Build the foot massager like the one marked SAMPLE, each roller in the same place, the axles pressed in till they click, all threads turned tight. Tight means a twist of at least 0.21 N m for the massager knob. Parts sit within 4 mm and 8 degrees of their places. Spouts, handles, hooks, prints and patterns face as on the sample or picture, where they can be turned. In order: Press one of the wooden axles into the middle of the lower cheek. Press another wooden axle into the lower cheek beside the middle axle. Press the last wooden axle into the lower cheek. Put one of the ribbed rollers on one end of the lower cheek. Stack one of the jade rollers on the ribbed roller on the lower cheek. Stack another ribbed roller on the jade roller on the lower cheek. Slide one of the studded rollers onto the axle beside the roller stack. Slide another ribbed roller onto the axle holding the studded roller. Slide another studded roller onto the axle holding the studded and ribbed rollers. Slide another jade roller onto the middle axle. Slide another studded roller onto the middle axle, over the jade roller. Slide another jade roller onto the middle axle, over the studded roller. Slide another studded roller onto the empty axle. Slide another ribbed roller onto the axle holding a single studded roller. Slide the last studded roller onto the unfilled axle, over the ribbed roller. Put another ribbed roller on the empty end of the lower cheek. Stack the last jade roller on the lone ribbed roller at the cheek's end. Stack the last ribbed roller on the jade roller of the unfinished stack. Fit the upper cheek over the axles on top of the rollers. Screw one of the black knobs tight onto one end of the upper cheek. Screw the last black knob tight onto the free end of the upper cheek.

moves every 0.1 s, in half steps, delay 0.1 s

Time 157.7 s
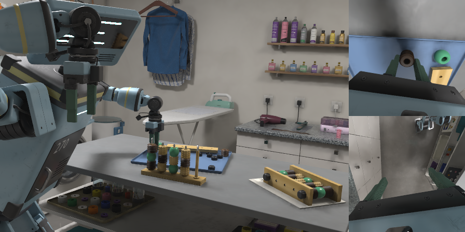C509 R451539479500600500513500599110e381502451 L480613728500600500541500591039e404547727

L537450424
L543458411
L546464406
L545466404
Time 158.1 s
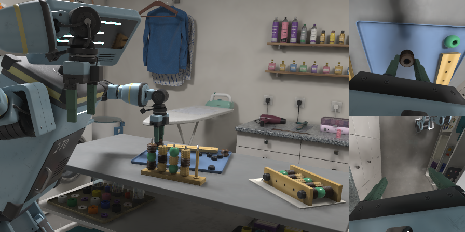C509 R451539479500600500513500599110e381502451 L488602711500600500541499591039e415547727

L545468404
L545466404
L545466404499502503500
L546468406
